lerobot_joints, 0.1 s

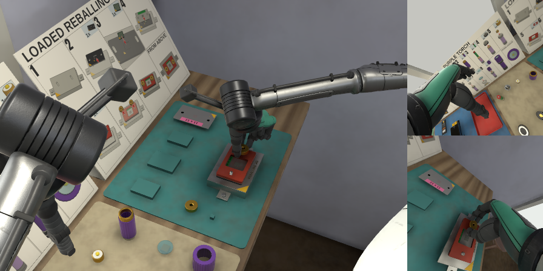R joints 97 77 -99 113 55 -101 123, 447 -434 871, 0 0 -100, 5 -100 0, 20, tips 18 29 124, 24 62 125, 6 65 126, -10 43 56, -22 42 51. L joints 108 28 -73 102 67 -98 68, 522 26 1102, 0 0 -100, -100 0 0, 96, tips 15 12 123, 21 -106 124, 4 -106 125, -13 -107 122, -28 -104 102. Torso joints 216. Base. Camera 219 187 1508, 34 -65 -68, -87 -48 3
{"right_j1.pos": 97.4, "right_j2.pos": 77.0, "right_j3.pos": -99.1, "right_j4.pos": 113.2, "right_j5.pos": 54.7, "right_j6.pos": -101.2, "right_j7.pos": 123.4, "right_grip.pos": 21, "right_thumb_x.pos": 18.1, "right_thumb_y.pos": 29.2, "right_thumb_z.pos": 123.9, "right_index_x.pos": 24.4, "right_index_y.pos": 62.5, "right_index_z.pos": 125.0, "right_middle_x.pos": 6.5, "right_middle_y.pos": 65.3, "right_middle_z.pos": 125.7, "right_ring_x.pos": -9.9, "right_ring_y.pos": 42.9, "right_ring_z.pos": 55.5, "right_little_x.pos": -21.9, "right_little_y.pos": 42.3, "right_little_z.pos": 50.8, "left_j1.pos": 108.2, "left_j2.pos": 28.3, "left_j3.pos": -72.5, "left_j4.pos": 102.1, "left_j5.pos": 66.8, "left_j6.pos": -98.0, "left_j7.pos": 68.5, "left_grip.pos": 100, "left_thumb_x.pos": 15.1, "left_thumb_y.pos": 12.0, "left_thumb_z.pos": 123.1, "left_index_x.pos": 21.1, "left_index_y.pos": -105.7, "left_index_z.pos": 124.2, "left_middle_x.pos": 4.0, "left_middle_y.pos": -106.2, "left_middle_z.pos": 125.3, "left_ring_x.pos": -12.5, "left_ring_y.pos": -106.9, "left_ring_z.pos": 121.6, "left_little_x.pos": -28.1, "left_little_y.pos": -104.4, "left_little_z.pos": 102.2, "t1.pos": 215.6, "forward.pos": 0.0, "left.pos": 0.0, "turn_left.pos": 0.0}

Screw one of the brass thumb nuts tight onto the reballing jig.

{"right_j1.pos": 96.6, "right_j2.pos": 85.1, "right_j3.pos": -99.0, "right_j4.pos": 120.3, "right_j5.pos": 47.8, "right_j6.pos": -88.9, "right_j7.pos": 105.0, "right_grip.pos": 30, "right_thumb_x.pos": 18.1, "right_thumb_y.pos": 23.2, "right_thumb_z.pos": 123.9, "right_index_x.pos": 24.4, "right_index_y.pos": 69.5, "right_index_z.pos": 125.0, "right_middle_x.pos": 6.5, "right_middle_y.pos": 71.3, "right_middle_z.pos": 125.7, "right_ring_x.pos": -10.1, "right_ring_y.pos": 42.3, "right_ring_z.pos": 56.1, "right_little_x.pos": -21.4, "right_little_y.pos": 41.9, "right_little_z.pos": 51.2, "left_j1.pos": 108.3, "left_j2.pos": 28.3, "left_j3.pos": -72.5, "left_j4.pos": 102.2, "left_j5.pos": 66.8, "left_j6.pos": -98.1, "left_j7.pos": 68.6, "left_grip.pos": 100, "left_thumb_x.pos": 15.1, "left_thumb_y.pos": 12.0, "left_thumb_z.pos": 123.1, "left_index_x.pos": 21.1, "left_index_y.pos": -105.7, "left_index_z.pos": 124.2, "left_middle_x.pos": 4.0, "left_middle_y.pos": -106.2, "left_middle_z.pos": 125.3, "left_ring_x.pos": -12.5, "left_ring_y.pos": -106.9, "left_ring_z.pos": 121.6, "left_little_x.pos": -28.1, "left_little_y.pos": -104.4, "left_little_z.pos": 102.2, "t1.pos": 215.7, "forward.pos": 0.0, "left.pos": 0.0, "turn_left.pos": 0.0}
